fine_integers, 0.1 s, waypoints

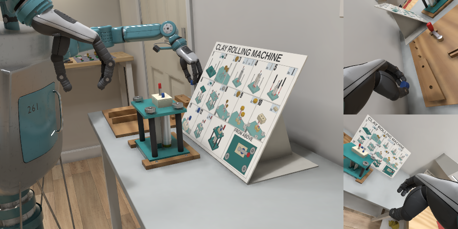R 445 -299 263, 1 0 -100, 97 26 1, 47, tips 15 15 124, 24 78 125, 6 78 125. L 539 515 89, 8 12 -99, -79 62 0, 15, tips 15 -33 124, 24 -63 125, 6 -63 125. Base. Camera 730 -923 393, -19 94 -29, 98 17 -8
44535,-29867,26304,19126,24865,67,4737,1522,1546,12422,2380,7769,12513,606,7798,12519,53874,51451,8880,-13192,27090,1010,1477,1517,-3310,12409,2417,-6290,12517,593,-6284,12494,0,0,0

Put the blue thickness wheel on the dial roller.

44543,-29872,26299,19125,24866,71,4732,1536,1521,12422,2378,7787,12514,602,7804,12515,53798,46268,10479,-14169,26680,973,31,1617,-5010,11809,2233,-5396,12225,591,-5485,12196,-21,-47,-4
